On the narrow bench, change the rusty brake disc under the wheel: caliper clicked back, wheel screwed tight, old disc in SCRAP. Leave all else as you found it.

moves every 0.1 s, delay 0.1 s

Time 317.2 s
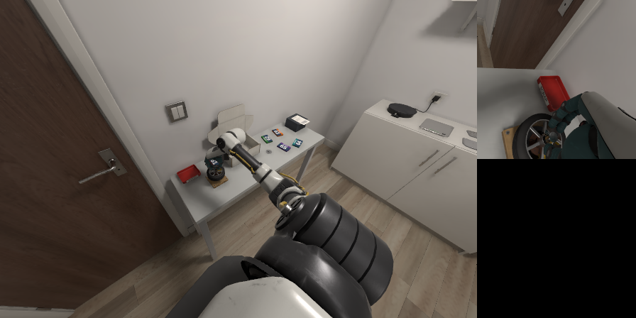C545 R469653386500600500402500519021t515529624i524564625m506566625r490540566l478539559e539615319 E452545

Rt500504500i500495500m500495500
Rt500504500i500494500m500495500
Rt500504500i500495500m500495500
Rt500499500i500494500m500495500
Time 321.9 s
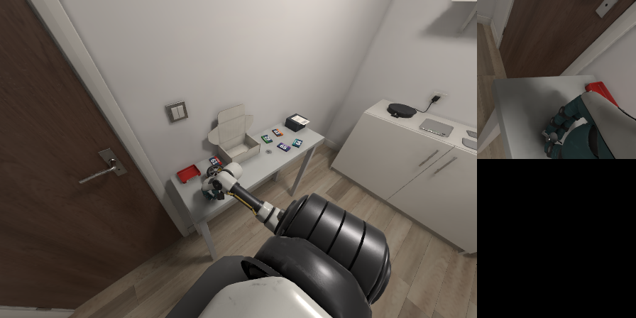C545 R466674356500600500402500521009t515532625i524556626m506555625r490543556l478542551e543629294 E452545

Rt500490500i501513499m500514500r500499502l500499501
Rt500489500i501518500m500515500r500496504l501498505
Rt500495500i500514499m500510500r500499505l500499503
Ri499504500r500499503l501498504
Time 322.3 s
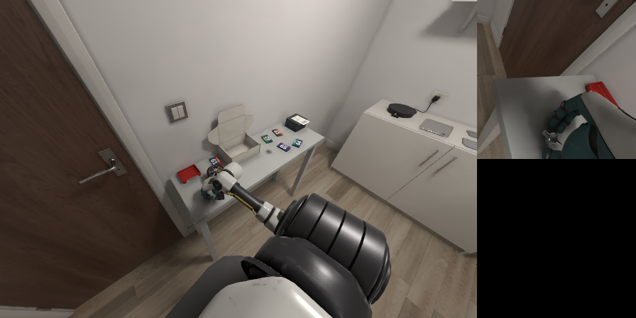C545 R466674356500600500402500521033t515522625i524571626m506569625r490541559l478540554e543629294 E452545

Ri499498500r500501504l501498503
Rl501499503
R499493500r500501503
R499484500t500501500r500500502l500500502
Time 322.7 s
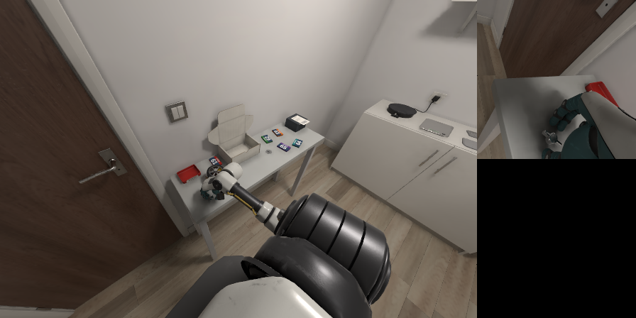C545 R466674356500600500402500521033t515523624i523571625m506571625r490541563l479539558e543629294 E452545

R500475503500504500500
R500471507500509500500r500499501l500500501
R501465514500516500500r500499501
R502458521500522500500
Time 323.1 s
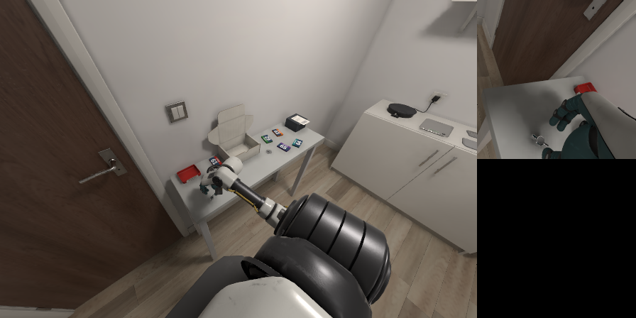C545 R466664358500600500404500529032t515524624i523571625m506571625r490541565l478539559e545628297 E452545

R503458531500527500500
R503466541500529500500
R504478546500527500500
R504487545501524500500
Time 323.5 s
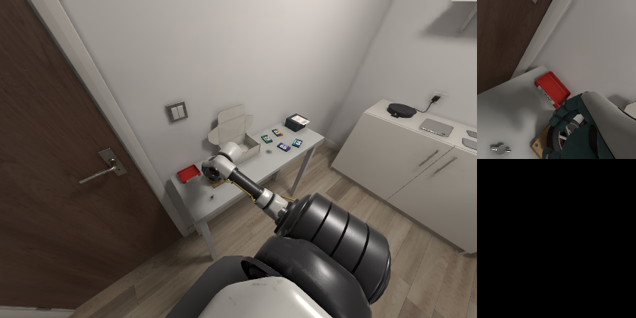C545 R467650372499600500422500562032t515524624i523571625m506571625r490540566l478539559e543625304 E452545

R503493537501519500500
R502495525500513500500
R501496514500507499500
hold
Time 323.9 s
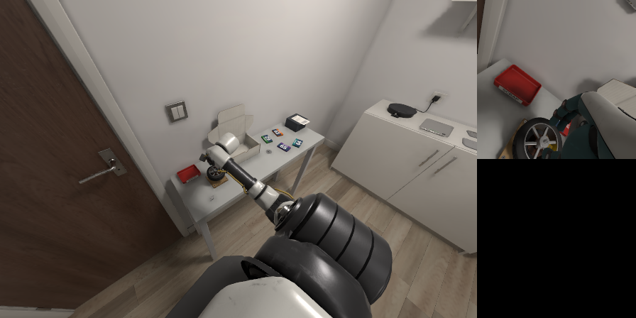C545 R469647386500600499439500579032t515524624i523571625m506571625r490540566l478539559e535623310 E452545

R500498500501501500500
hold
R500499499
hold
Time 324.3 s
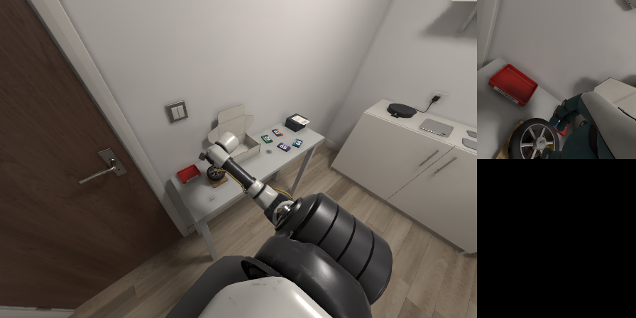C545 R469647386500600500440500580032t515524624i523571625m506571625r490540566l478539559e535623310 E452545

R499502499
R499505498
R500510498
R500513498
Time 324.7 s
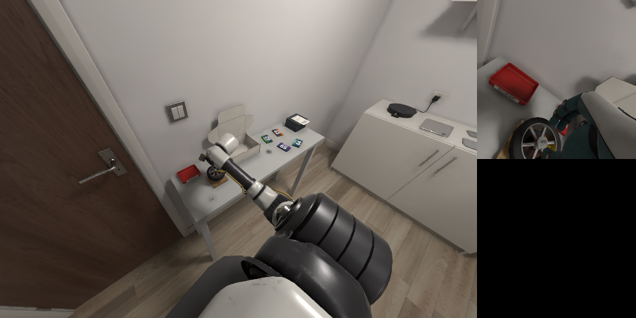C545 R469649386500600500440500580032t515524624i523571625m506571625r490540566l478539559e534624309 E452545

R500516498
R500516499
R500512499
R500508499
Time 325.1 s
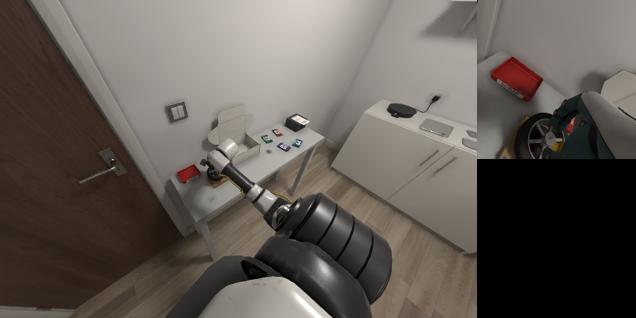C545 R469656386500600500440500580032t515524624i523571625m506571625r490540566l478539559e534625307 E452545

hold
hold
hold
Rt500505500i500495500m500495500
hold
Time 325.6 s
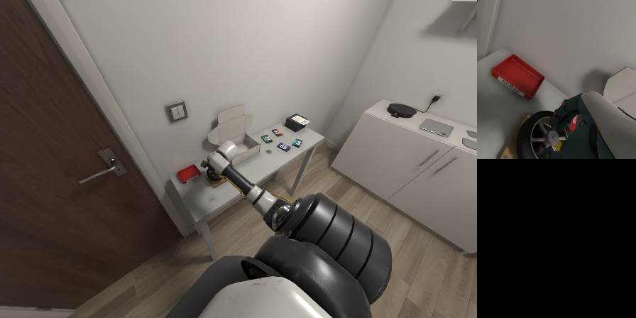C545 R469657386500600500440500580030t515525624i523569625m506569625r490540566l478539559e534625306 E452545

Rt500505500i500495500m500495500
Rt500505500i500495500m500495500
Rt500504500i500495500m500495500
Rt500504500i500495500m500495500
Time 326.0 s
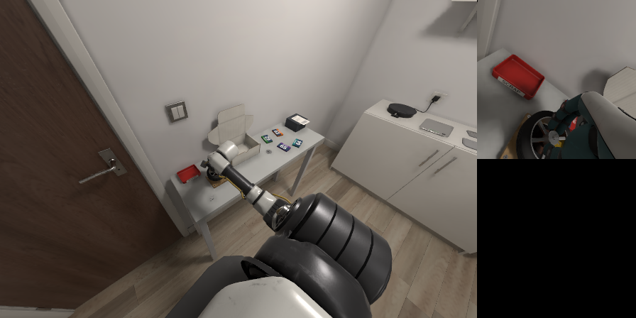C545 R469657386500600500440500580018t515530625i523563626m506563625r490540566l478539559e534625306 E452545

Rt500500499i500494500m500495500
R499499499t500499500i500494500m501500500
Rt501509498i500497499m500497499
Rt502519495i499495497m500494497r500500497l501501498
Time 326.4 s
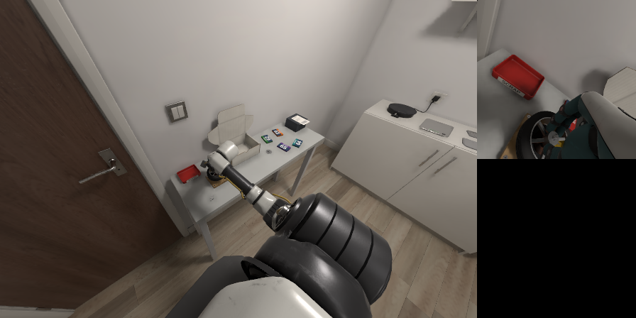C545 R469657386500600500440499580015t515529625i524558626m506560626r490540566l478539559e534625306 E452545

R500497498
R500490499t501516495r500500497l501500497
R499482499i499494498m499493496r500500497l500500498
R498477499t501515495i498493498m499491496l500500498
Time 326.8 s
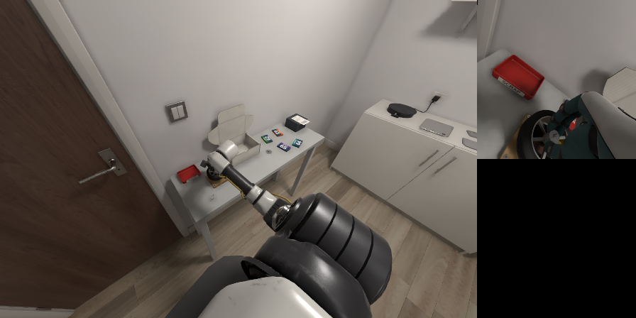C545 R469656386500600500440500580012t516533624i524559625m506561625r490540562l479539557e534625306 E452545

R496476497t501517494i498492497r500500497l500500498
R491474493t502519493i498492497m500490496l501501498
R485473488t502520493i498491497r500501497l500501498
R474483481501499499500m500489495l500501498
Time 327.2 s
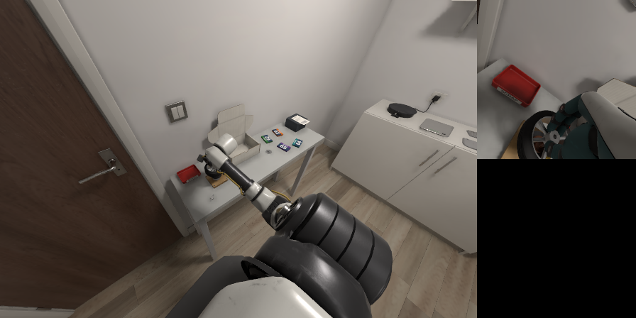C545 R466645384499600500440499580011t515534624i524559625m506561625r490541559l479540554e531624308 E452545

R465498475r499501498l500500498
R467519472
R475533473r500501499l500501499
R480536478
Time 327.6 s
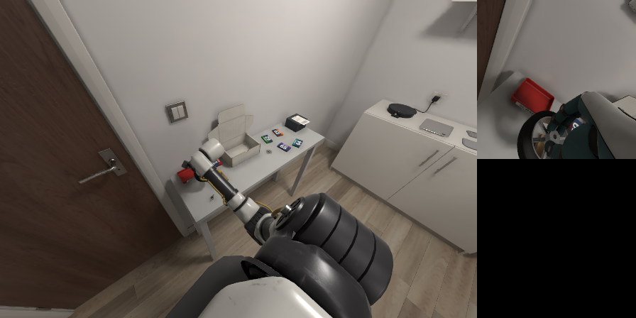C545 R455649375500600501439500579011t515534624i523559625m506561625r490541557l479540552e519629301 E452545

R480528485
R480524488r499501499
R482523487499500500500
R487521489
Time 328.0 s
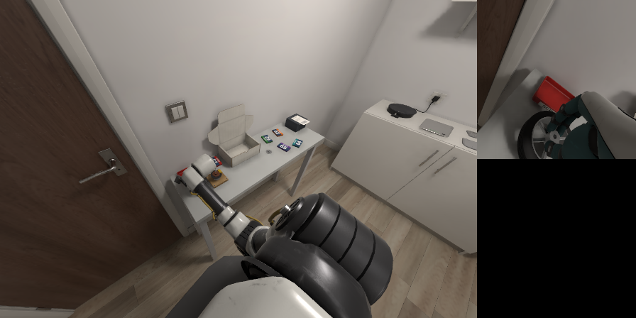C545 R446663368501600500439500579011t515534624i523559625m506561625r490543556l478542551e509632289 E452545

R494515494
R499507498
hold
hold
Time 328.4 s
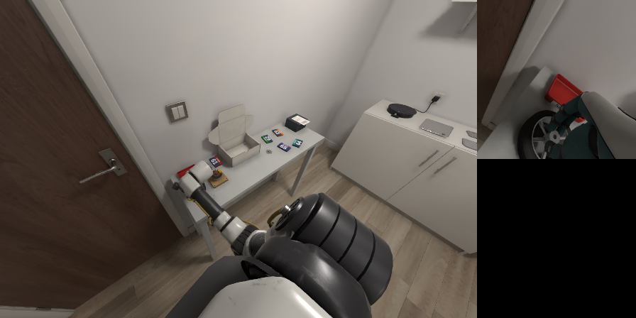C545 R444668367500600500439500579011t515534624i523559625m506561625r489543556l478542551e508632287 E452545

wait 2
Rt501510497i499496499m500494498
Rt499500500i500499500m500499500
Rt500498500i500502500m500502500
Rt500496500i500504500m500504500
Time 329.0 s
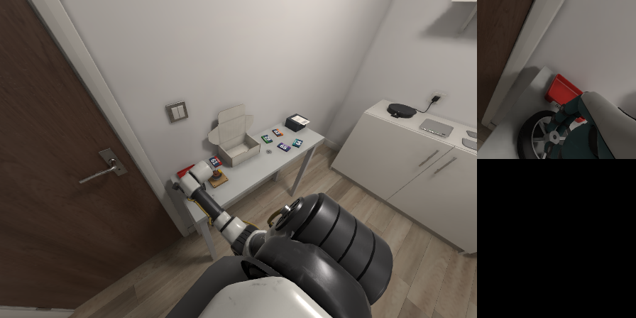C545 R444667367500600500439500579014t515531625i523560625m506562626r489543556l478542551e508632287 E452545

R500499499t500492500i500511500m500510500r500499502l500499502
Rt500492500i500511500r501497503l500498504
Rt500495500i500507500m500505500r500498506l500499504
Ri500502500r500499504l500500503
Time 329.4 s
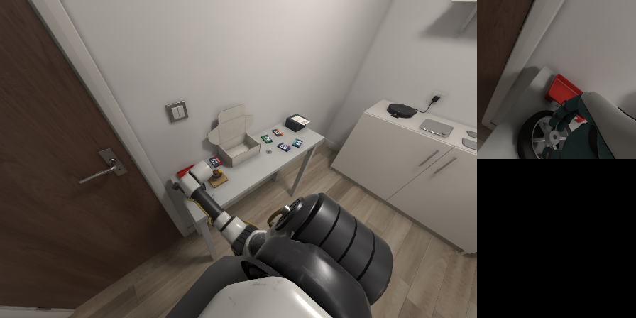C545 R444668367500600500439500579032t515523625i523571625m506571626r490540560l478540555e508632287 E452545

Rm500499500r500500503l500500503
Rr500500502
R500493499r500500502l501500502
R501484499r500500502
R505476502499500502500r500500502l501500501
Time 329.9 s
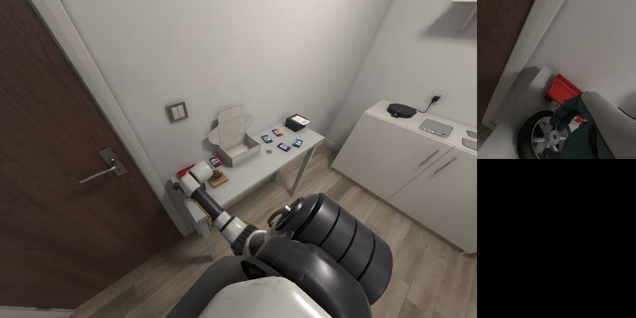C545 R444667367501600500439501579032t515523624i523571625m506570626r490540563l478540558e508632287 E452545

R511472507496499504500r500500502
R520471515493497507500l500499501
R528471523490496510500
R536475528490496509500
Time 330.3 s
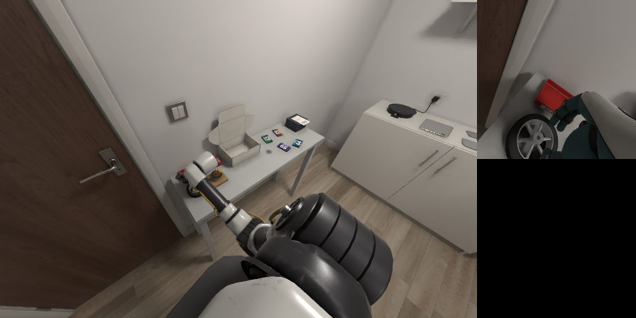C545 R448657370495600495438501578032t515523625i523571625m506570626r490540566l479540559e515631295 E452545

R542481531494498506500
R542489530500500500500
R539496526507503494500
R530501520510504490500
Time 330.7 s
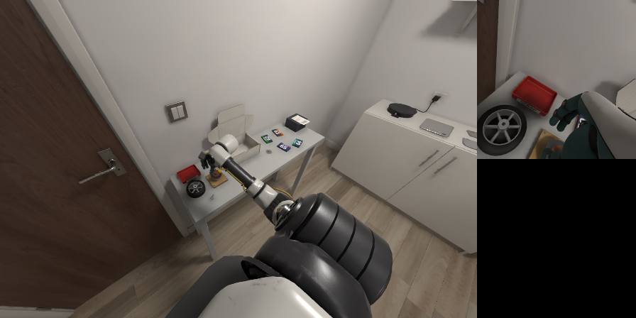C545 R463650382488598487435502576032t515523625i523571625m506570626r490540566l478539559e536622311 E452545

R521502514510504490500
R512501508507503493500
hold
hold
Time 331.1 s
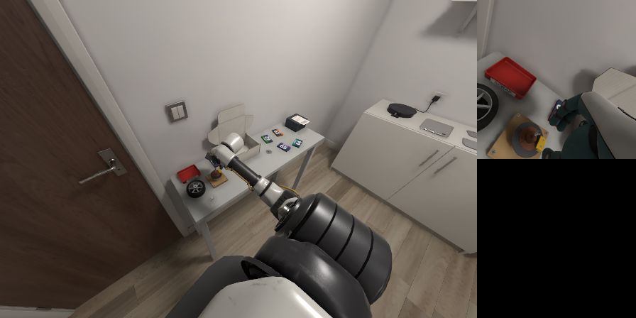C545 R473651389499600499439500579032t515523625i523571625m506570626r490540566l478539559e540621311 E452545

hold
hold
Rt500496500i500505501m500496497
Rt500486502i498516502m499483486
Rt500474501i494524501m499477470
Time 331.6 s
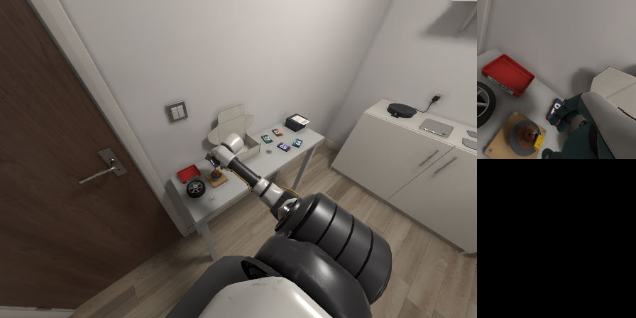C545 R474651389500600500439500580037t515518625i523577627m506563621r490540566l478539559e539621311 E452545

Rt500472499i493525498m500480457
Rt500479496i494519496
R500499499m501497484
Rm501499494
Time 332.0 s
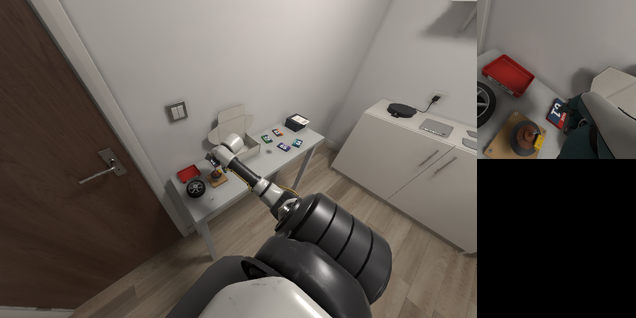C545 R474651389500600500439500580068t515491624i516604624m505543579r490540566l478539559e539621311 E452545

Rt500498500m501500496
hold
hold
hold
R499499499t500517502i500489502
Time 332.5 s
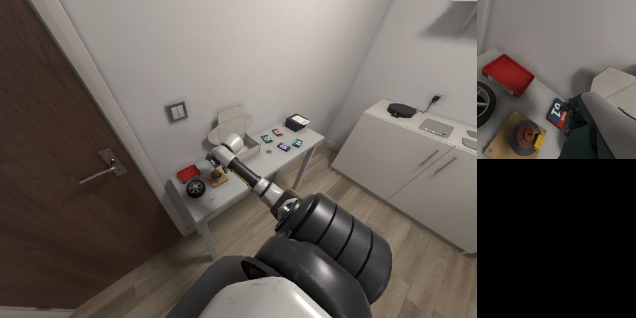C545 R474651389500600500439500580072t515487623i515606624m507543574r490540566l478539559e540621311 E452545

R499501499
R499504499t500514501i500486501
R500506499t500509500i500489500
R500508499t500510500i500490500
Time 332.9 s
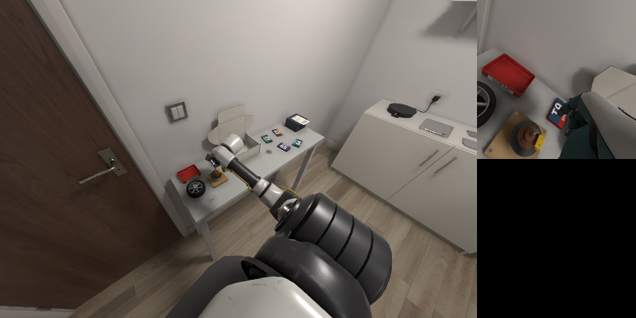C545 R474653390500600500439500580047t515505625i515591626m507543574r490540566l478539559e539622310 E452545

R500509499t500511500i500490500
R500510499501501500500t500509500i500489500
R500510499t500508500i500489500
R500510499t500503499i500496499
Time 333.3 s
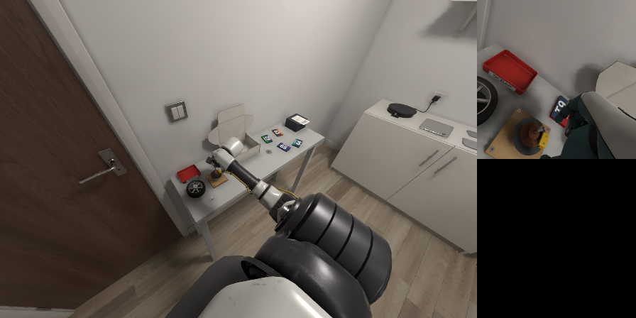C545 R474657390500600500440500580029t515517625i515577626m507543574r490540566l478539559e538623309 E452545

R499509499t501516496i501484496m500500497r500501498l501500498
R500508499t500503499i500495499m499500500r500501500l501500500
R500507499t501513497i502485497m500500498r500500499l501500499
R500505499t499495502i499506502m500500502r500500501l500500501
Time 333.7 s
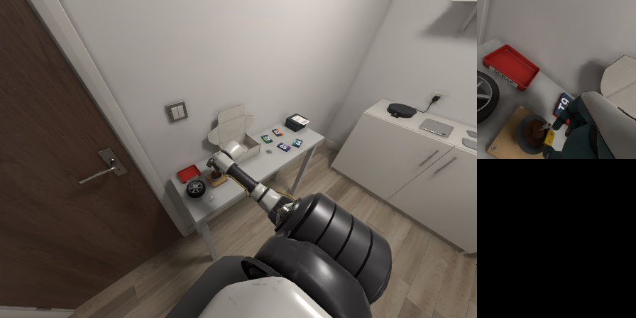C545 R474661390500600500440500580013t515526623i516566624m506543573r490541565l479539559e537624307 E452545

R499503499i499507502
R500501499t499492502i498509502r500500501
Rt500497500i499503500
hold
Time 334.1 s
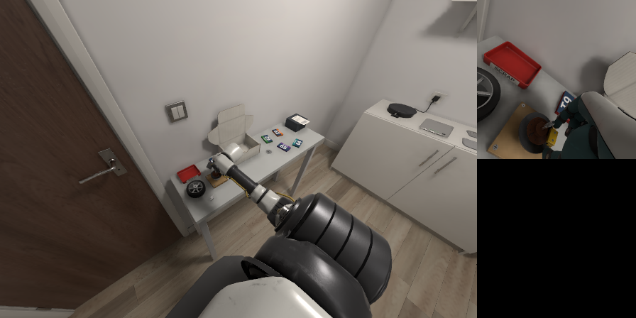C545 R474663390500600500440500580019t514523625i515571626m506543575r490540566l479539559e537624307 E452545

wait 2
Rt500505500i500495500
hold
Rt500505500i500495500
Rt500504500i500495500
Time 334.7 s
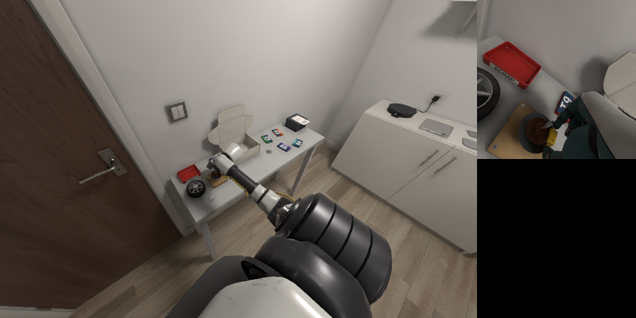C545 R474663390500600500440500580015t515525624i515569625m506543575r490540566l479539559e537624307 E452545

Rt500504500i500495500
Rt500504500i500495500
Rt500504500
Rt501506498i501492498m500500499
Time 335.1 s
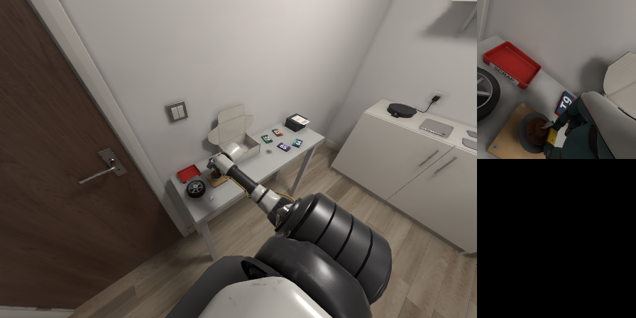C545 R474663390500600500440500580009t515530625i515564626m506543575r490540566l479539559e537624307 E452545

Rt502520493i504479492m500500497r500500497l500500498
Rt504532486i507467484l501500497
R499497499t504534484i507465482m500500497r500500497
R499495498t504535484i507465482m500500497r500500497l501501497
R499493498m500500497r500500497
R499491499m500500497r500500497l500500498
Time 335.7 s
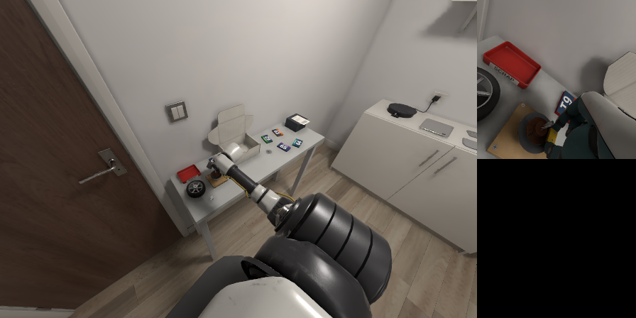C545 R474663390500600500440500580006t515532624i515562625m507543571r490540562l479540556e537624307 E452545

R500491499m500500497r500500497l500500498
R500492499
R500491499t505535483m500500497r500501497l500501498
R500490499
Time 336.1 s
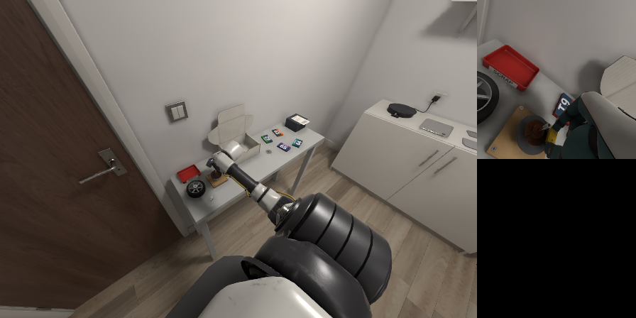C545 R474660390500600500440500580006t515532624i515562625m507544567r490540559l479540553e538623308 E452545

R500491499m500500497l500501498
hold
Rm500501498r499501499l500501499
hold
